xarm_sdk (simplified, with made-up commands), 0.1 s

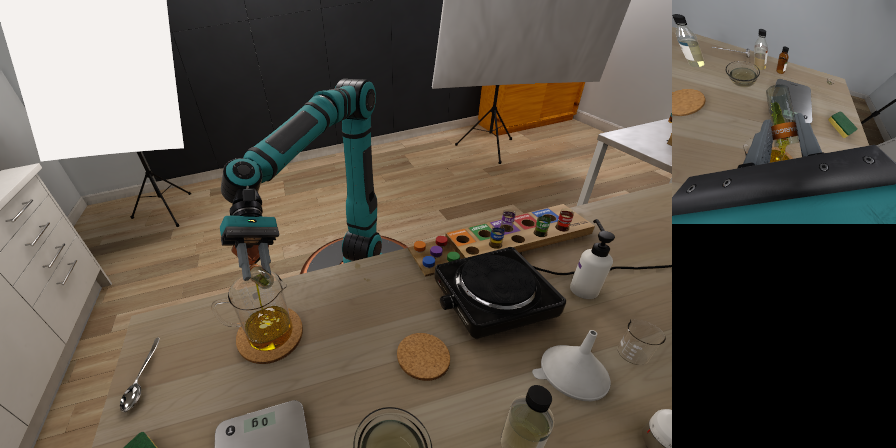R 603 -384 1120, 88 -6 -47, 17 -89 42, 31. Base. Camera 1166 -327 1603, -79 17 -59, 28 95 -12
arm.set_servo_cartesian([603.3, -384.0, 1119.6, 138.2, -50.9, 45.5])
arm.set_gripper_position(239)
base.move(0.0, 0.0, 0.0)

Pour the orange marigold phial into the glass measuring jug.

arm.set_servo_cartesian([603.0, -384.0, 1119.3, 153.7, -58.5, 26.8])
arm.set_gripper_position(165)
base.move(0.0, 0.2, 0.0)
